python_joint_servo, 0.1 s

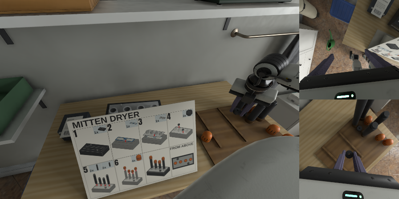R joints 105 115 -105 119 -112 88 76, 265 -594 142, 8 -26 -96, -95 -32 0, 30. L joints 115 60 -96 117 108 -98 69, 381 260 276, 0 0 -100, 20 -98 0, 128. Torso joints 394. Base. Head -32 42. Camera 141 -44 569, 63 -39 -67, -53 -85 0
right.servo_j([1.838, 2.004, -1.840, 2.071, -1.951, 1.538, 1.323])
right.gripper.move(0.030)
left.servo_j([2.002, 1.049, -1.682, 2.049, 1.883, -1.707, 1.208])
left.gripper.move(0.128)
torso.move(0.394)
base.move(0.000, 0.000, 0.000)
head.move(-0.559, 0.734)

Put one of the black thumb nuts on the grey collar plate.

right.servo_j([1.848, 1.886, -1.867, 2.088, -1.929, 1.513, 1.297])
right.gripper.move(0.020)
left.servo_j([2.001, 1.050, -1.683, 2.050, 1.882, -1.705, 1.208])
